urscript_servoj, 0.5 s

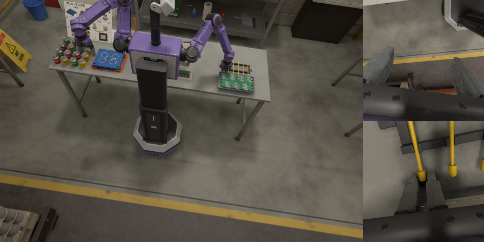R joints 120 19 -43 108 76 -36 88, 304 -545 20, 0 0 -100, 0 -100 0, 15. L joints 148 -8 -123 136 48 -83 53, -7 472 356, 0 0 -100, -29 -96 0, 94. Torso joints 830. Base. Camera -1134 -247 1525, 51 0 -86, 13 -99 7
servoj([2.0859, 0.3298, -0.7489, 1.8933, 1.3232, -0.6295, 1.5413]) # right
rq_move(213) # right
servoj([2.5880, -0.1426, -2.1449, 2.3720, 0.8297, -1.4558, 0.9275]) # left
rq_move(0) # left
set_torso([0.830])
set_base([0.000, 0.000, 0.0000])

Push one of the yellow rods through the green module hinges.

servoj([2.0852, 0.3017, -0.7526, 1.8774, 1.3045, -0.6568, 1.6010]) # right
rq_move(255) # right
servoj([2.5882, -0.1419, -2.1441, 2.3714, 0.8300, -1.4554, 0.9277]) # left
set_base([0.000, 0.000, -0.0002])
